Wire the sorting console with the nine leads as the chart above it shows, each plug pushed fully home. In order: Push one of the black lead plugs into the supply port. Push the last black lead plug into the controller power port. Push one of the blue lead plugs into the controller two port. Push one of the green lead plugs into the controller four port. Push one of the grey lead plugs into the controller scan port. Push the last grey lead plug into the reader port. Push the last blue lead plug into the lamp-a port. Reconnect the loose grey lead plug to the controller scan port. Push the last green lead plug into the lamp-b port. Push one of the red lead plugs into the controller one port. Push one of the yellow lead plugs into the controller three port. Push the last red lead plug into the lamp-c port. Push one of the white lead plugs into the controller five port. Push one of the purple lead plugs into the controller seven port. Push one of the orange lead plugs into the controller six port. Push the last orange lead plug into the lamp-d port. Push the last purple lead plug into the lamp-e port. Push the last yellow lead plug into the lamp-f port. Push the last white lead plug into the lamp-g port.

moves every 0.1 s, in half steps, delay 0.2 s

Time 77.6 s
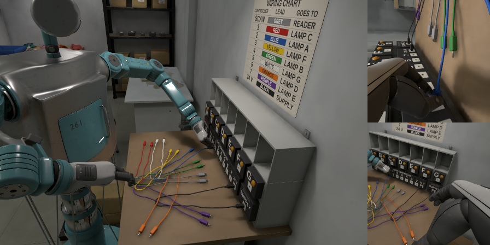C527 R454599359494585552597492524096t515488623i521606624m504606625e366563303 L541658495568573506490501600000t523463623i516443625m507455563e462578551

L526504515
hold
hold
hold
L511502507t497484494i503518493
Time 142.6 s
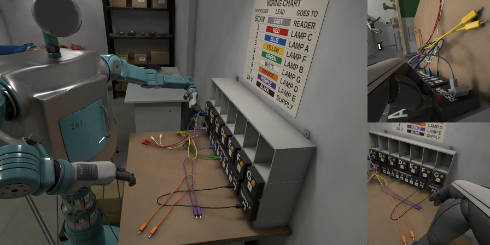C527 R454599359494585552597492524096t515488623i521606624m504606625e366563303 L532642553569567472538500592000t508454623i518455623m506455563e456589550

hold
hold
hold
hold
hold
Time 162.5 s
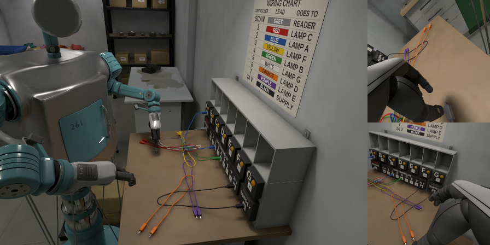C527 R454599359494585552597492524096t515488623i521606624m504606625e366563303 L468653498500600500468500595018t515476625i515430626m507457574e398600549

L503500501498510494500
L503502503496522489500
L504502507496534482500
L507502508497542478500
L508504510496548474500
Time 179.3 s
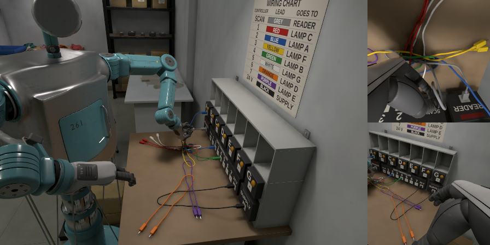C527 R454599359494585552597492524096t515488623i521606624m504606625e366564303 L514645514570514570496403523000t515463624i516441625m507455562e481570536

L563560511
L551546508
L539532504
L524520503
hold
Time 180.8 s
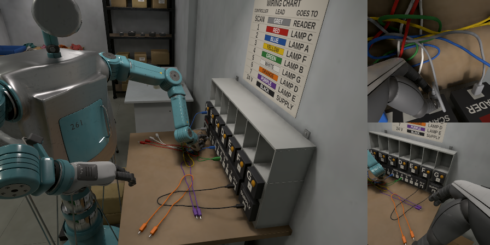C527 R454599359494585552597492524096t515488623i521606624m504606625e366563303 L534659516567502575498400503000t515463624i516441625m507455562e486582523

hold
L504500501
hold
hold
hold
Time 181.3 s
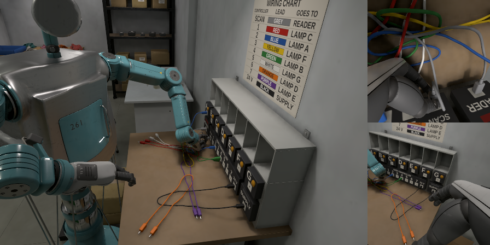C527 R454599359494585552597492524096t515488623i521606624m504606625e366563303 L535659517567502575499400503000t515463624i516441625m507455562e486582523

hold
hold
hold
hold
hold
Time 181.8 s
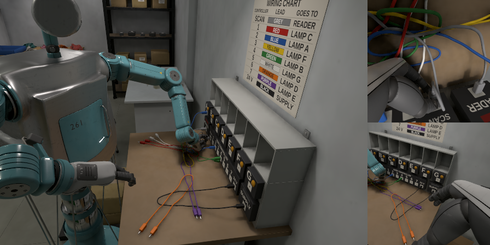C527 R454599359494585552597492524096t515488623i521606624m504606625e366563303 L535659517567502575499400503000t516463624i516441625m507455562e486582523

hold
hold
L505498503t502481493i504519493m500500501
L507498502t504471486i506529486
L511498503t504468484i506532484
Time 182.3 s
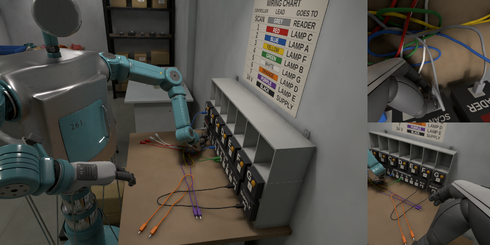C527 R454599359494585552597492524096t515488623i521606624m504606625e366563303 L535659517567502575499400503000t516463624i516441625m507455562e486582523

L515498501t504467484i504532483
L521496499t504468484
L525496500t504467483
L526496502
L524496503
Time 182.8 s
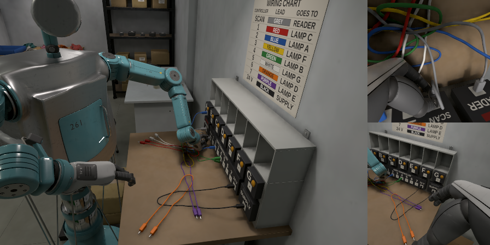C527 R454599359494585552597492524096t515488623i521606624m504606625e366563303 L536659517566502575499400503000t516462624i516441625m507455563e486582522

hold
hold
hold
L511498501t501472486i505530485
L503500501t499487494i502515493m499501504
L500500500t498506500i499498499m499503507
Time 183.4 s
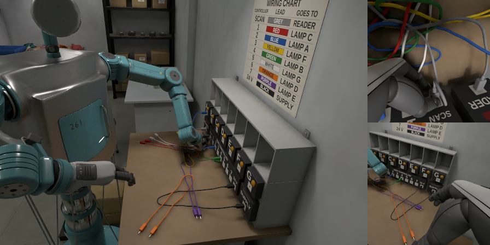C527 R454599359494585552597492524096t515488623i521606624m504606625e366563303 L538659517566502575500400503000t518462624i517441625m507455563e487582522

Lt498512501i499491501m500501506
Lt498513501i498490501m500500504
L499498498i499491501m500500503
L482496485t499503500i499497500m500500502
L463488470m500500502
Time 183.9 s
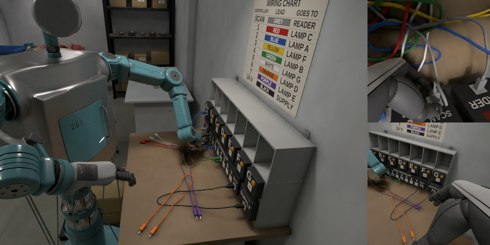C527 R454599359494585552597492524096t515488623i521606624m504606625e366563303 L538659517567501574498400503014t515474624i515432626m506457570e486582522

L446460465t500499500i500501500m500500502
L442432471498498501500e501466521
L449422485485498499500i500501500m500499502
L461426498468498498500
L475444506451496497500
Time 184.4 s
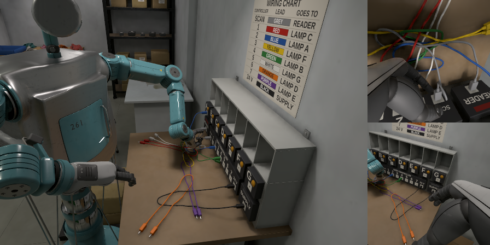C527 R454599359494585552597492524096t515488623i521606624m504606625e366563303 L526649510567503574499400506016t515475624i515431626m506457573e486579524

L482466510440494497500
L485476513435494496500
L485478513435496494500
L485478513435496494500
L486480515433496495500
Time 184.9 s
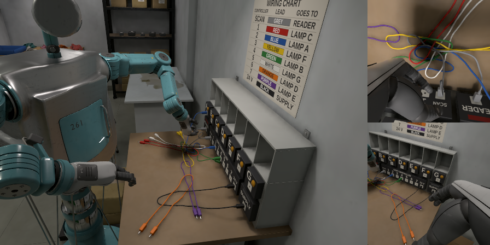C527 R454599359494585552597492524096t515488623i521606624m504606625e366563303 L521640511565533569495412547016t515475624i515431626m507456574e471567546

L486480515434496497500
L486480515434496497500
L488482515435496496500e403486530
L489484516439496495500
L490488514448498494500
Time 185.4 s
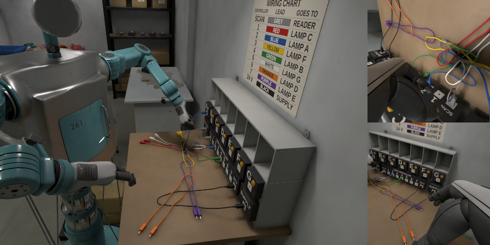C527 R454599359494585552597492524096t515488623i521606624m504606625e366563303 L516635513564566538489458590016t515475624i515431626m507456574e443560562

L492490515456498496500
L497492516469496496500
L499494509480496498500e524446490
L497498499487500500500e519466494
hold
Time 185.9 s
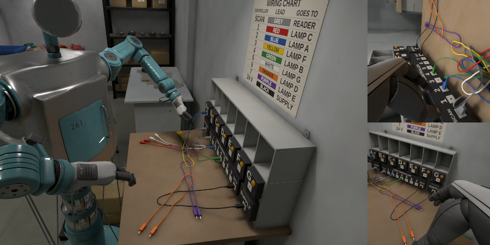C527 R454599359494585552597492524096t515488623i521606624m504606625e366563303 L514633516567573513485496599016t515475624i515431626m507456574e433551564

hold
hold
L500500500
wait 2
L507510483502506499500t500499500i500503500
L513520462501512497500t501492498i501509498m500500498
L522532440499518498500t500498500i500503500m499500500
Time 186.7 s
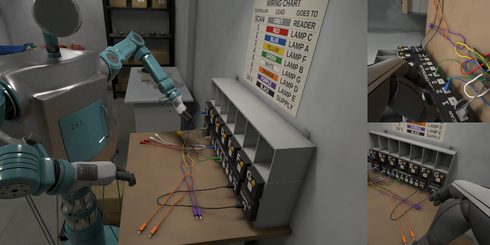C527 R454599359494585552597492524096t515488623i521606624m504606625e366563303 L514632516567574510485500599016t515475624i515431626m507456574e435547563

L526538426499520498500t501492498i501508498m500500498
L522536432501518497500t500502501i500497501m500500501
L518526446501516497500
L515522455499514498500
L515524455499512498500
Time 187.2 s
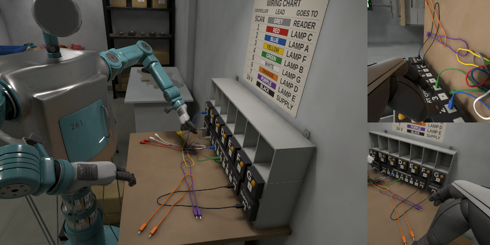C527 R454599359494585552597492524096t515488623i521606624m504606625e366563303 L519640502569573501499500600006t516469623i516438624m506456573e447558561

L516526459499512498500
L518528465499512498500
L519530468500510500500e531530479
L521532468500510500500e527534480
L523540469500508500500
